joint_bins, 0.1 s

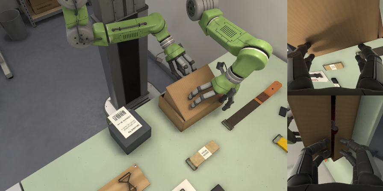R joints -69 -25 8 108 104 83 50, 363 23 83, 81 6 -58, -58 -4 -81, 24, tips 18 -20 147, 18 20 147, -18 20 147, -18 -20 147. L joints -17 21 16 64 150 132 33, 517 -18 99, -16 -28 -95, 48 82 -32, 122, tips 19 68 147, 18 -70 146, -18 -68 147, -18 68 147. Torso joints 848. Base. Camera 741 -480 785, -47 34 -81, 60 80 -1

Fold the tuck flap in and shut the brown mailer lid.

127 128 127 127 128 127 129 52 128 128 128 128 128 128 128 128 128 128 128 128 127 128 129 127 125 131 119 218 128 128 128 128 129 128 128 128 128 128 128 128 128 128 128 128
